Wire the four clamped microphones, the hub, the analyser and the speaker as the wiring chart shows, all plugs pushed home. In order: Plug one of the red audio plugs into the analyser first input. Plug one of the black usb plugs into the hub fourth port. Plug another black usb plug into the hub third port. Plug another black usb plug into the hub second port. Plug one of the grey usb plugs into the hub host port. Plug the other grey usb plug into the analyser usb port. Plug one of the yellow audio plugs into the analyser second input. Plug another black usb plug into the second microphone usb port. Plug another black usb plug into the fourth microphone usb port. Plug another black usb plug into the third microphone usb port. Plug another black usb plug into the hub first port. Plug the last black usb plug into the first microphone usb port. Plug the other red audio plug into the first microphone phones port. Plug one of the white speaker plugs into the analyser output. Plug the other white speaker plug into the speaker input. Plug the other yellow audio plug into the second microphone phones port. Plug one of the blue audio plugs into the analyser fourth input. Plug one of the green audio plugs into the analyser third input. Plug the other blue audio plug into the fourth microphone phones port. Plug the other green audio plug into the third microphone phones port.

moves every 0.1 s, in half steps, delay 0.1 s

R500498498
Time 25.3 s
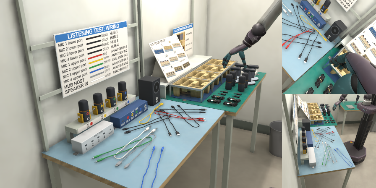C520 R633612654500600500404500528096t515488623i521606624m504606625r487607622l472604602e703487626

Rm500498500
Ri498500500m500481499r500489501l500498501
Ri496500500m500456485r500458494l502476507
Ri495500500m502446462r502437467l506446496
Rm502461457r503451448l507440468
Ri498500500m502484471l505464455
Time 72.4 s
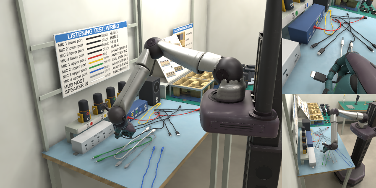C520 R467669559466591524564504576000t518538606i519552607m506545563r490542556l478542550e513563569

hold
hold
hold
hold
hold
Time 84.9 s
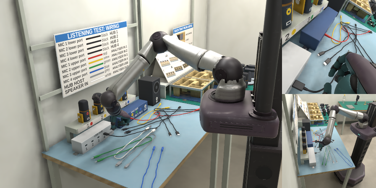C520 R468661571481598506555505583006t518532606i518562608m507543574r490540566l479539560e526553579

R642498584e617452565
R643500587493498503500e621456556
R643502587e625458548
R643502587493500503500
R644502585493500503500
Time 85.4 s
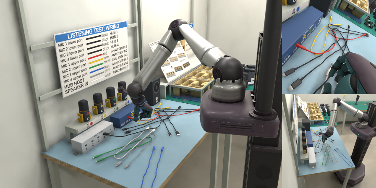C520 R493661587480598503555509583006t518532606i518562608m507543574r490540566l479539560e545546589

R644502585
R644502585495500503500e630464513
R644502585495500503500e630468504
R644504585495500503500e629470496
R643502587495498503500e623472487
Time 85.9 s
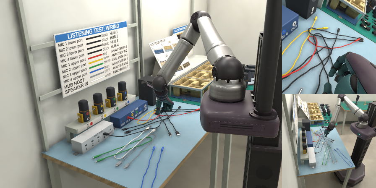C520 R524662606477597498554514583006t518532606i518562608m507543574r490540566l479539560e576537593

R644502585495498503500e616474481
R643502587495500503500e607476477
R638502582495500503500e595482475
R631502580495500503500e583486474
R618500571e568490477
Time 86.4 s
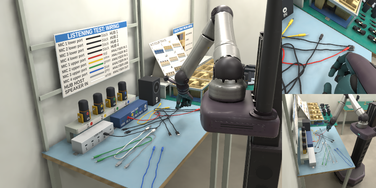C520 R552662624475597494553518583006t518532606i518562608m507543574r490540566l479539560e598532589

R604500562498500502500e553494482
R584500550498500502500
R564500538
R540500523
R520498510
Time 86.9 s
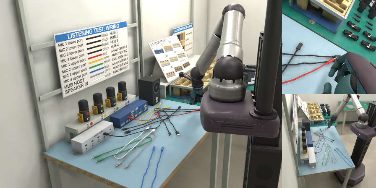C520 R570663634474596492553521582006t518532606i518562608m507543574r490540566l479539560e605531586

hold
hold
hold
hold
hold
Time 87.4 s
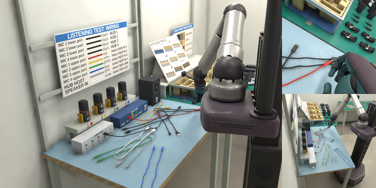C520 R572663636474596492553521582006t518532606i518562608m507543574r490540566l479539560e606531586

hold
R499500496
hold
hold
R498498498
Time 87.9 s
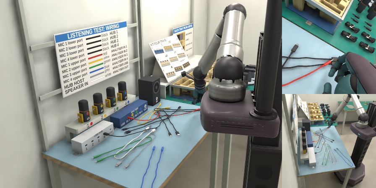C520 R572663636474596492553521582006t518532606i518562608m507543574r490540566l479539560e606531586

hold
hold
hold
Rt512505502i500505503m499500505r500500501
Rt534521500i497536510m498511532r500498514l500500504
